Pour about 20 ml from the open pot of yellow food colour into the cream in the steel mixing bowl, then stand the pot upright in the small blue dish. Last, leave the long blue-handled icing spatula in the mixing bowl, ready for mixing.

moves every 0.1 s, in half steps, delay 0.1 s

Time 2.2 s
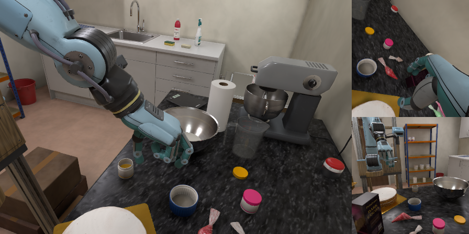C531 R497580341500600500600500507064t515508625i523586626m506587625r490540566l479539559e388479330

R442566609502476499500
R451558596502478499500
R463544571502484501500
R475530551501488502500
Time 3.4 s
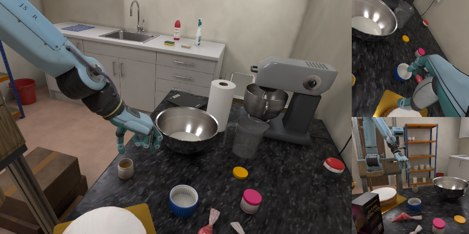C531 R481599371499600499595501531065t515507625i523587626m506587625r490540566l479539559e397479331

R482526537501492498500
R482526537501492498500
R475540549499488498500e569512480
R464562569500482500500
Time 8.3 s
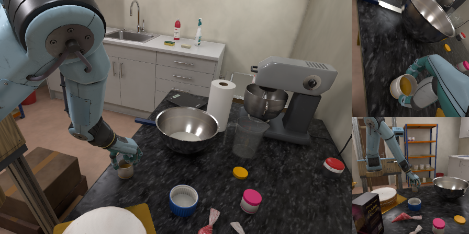C531 R466642401500600500584500554046t516515624i524576625m506576625r490540565l479539558e461512332

R498496501t501518497i499491499m500490498r500500497l501501497
R498486501r500500497
R501470502r500500497l500500498
R514444511500496500500r500500497l500500498
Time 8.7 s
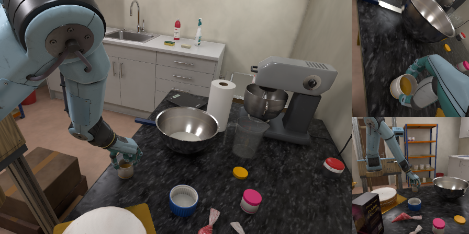C531 R466641401500600500584500553045t516516624i524575626m506576625r490540561l479540555e460511331

R527420521500492500500
R545400533500488500500r500501497l500501498e396414495
R554388542500486500500e386414509
R562384548500484500500e384422524
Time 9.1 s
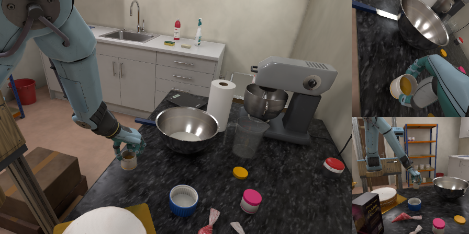C531 R470631403500600500583500556045t516516624i524575626m506576625r490540558l479540553e450502330

R566386554499484498500r500501499l500501499e392438538
R572396560496482495500e418458547
R580408566493482490500e458484542
R591432575487482485500r499501499e513512536
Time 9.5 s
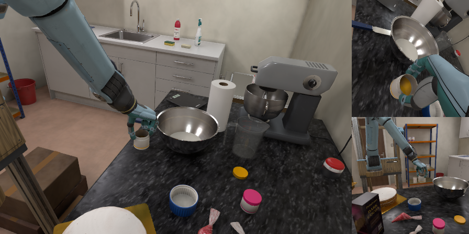C531 R482611413501600498576500565045t516516624i524575626m506576625r490541557l478542551e430490337

R597456582484482480500
R601486587478484475500
R603504587475484472500
R603518587473486471500
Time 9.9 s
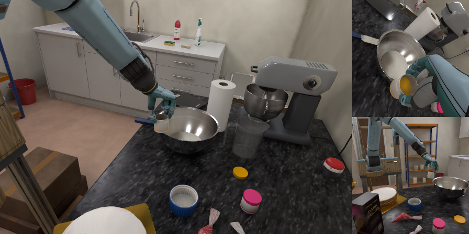C531 R499604426513599489569499572045t516516624i524575626m506576625r490542556l478542551e441497345

R602522585472486469500
R592522579475486472500
R580520568480488475500
R561514551484492480500
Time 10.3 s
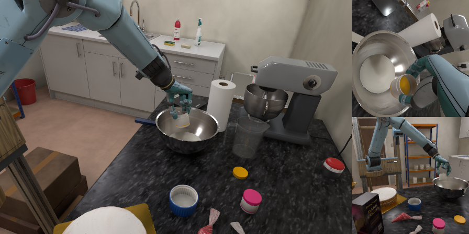C531 R517607440529593476563500578045t516516624i524575626m506576625r490542556l478542551e451508357

R541510534489494484500
R522504517
hold
hold
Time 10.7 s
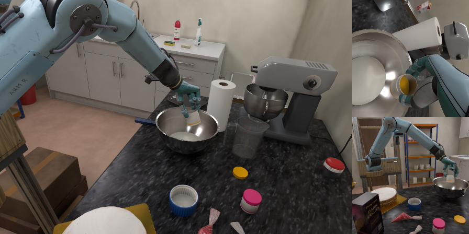C531 R524609445537589472561500580045t516516624i524575626m506576625r490542556l478542551e454513363

hold
hold
hold
hold
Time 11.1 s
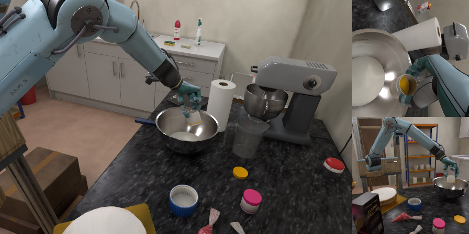C531 R524609445537588472560500580045t516516624i524575626m506576625r490542556l478542551e454513363

hold
R498496499
hold
hold
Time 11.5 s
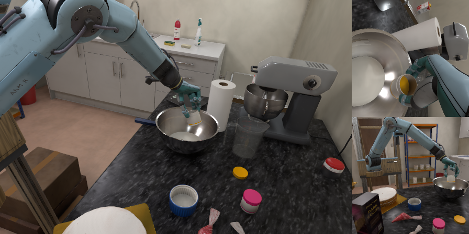C531 R524609445537588472560500580045t516516624i524575626m506576625r490542556l478542551e454513363

R498498499497500497500
R496500501493500492500e500504508
R494504502487500485500
R494506502483500478500
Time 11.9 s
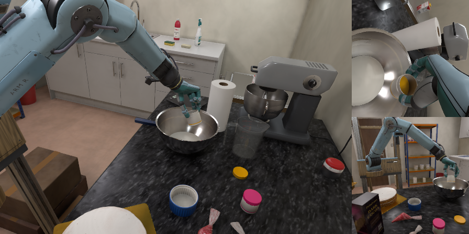C531 R524609445539587471560500580045t516516624i524575626m506576625r490542556l478542551e454513363

R494508502476500469500
R494510502473500464500
R493510504472500462500
R492510502472498462500
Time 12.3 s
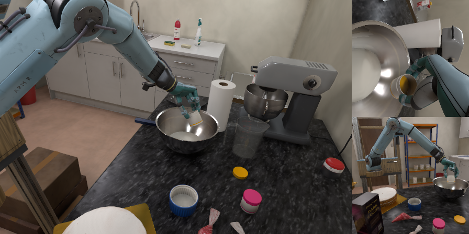C531 R524611445553575459561500580045t516516624i524575626m506576625r490542556l478542551e451515372

R494510502472498460500
R494508502472500460500
R494506502472500460500
R494506502472500462500
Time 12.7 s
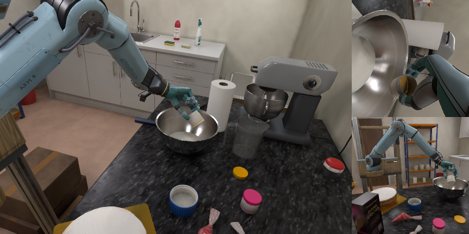C531 R524612445567554449560500580045t516516624i524575626m506576625r490542556l478542551e448520382

R494504502475500466500
R496502501479500471500
R496500501484500480500
R498500499490500486500
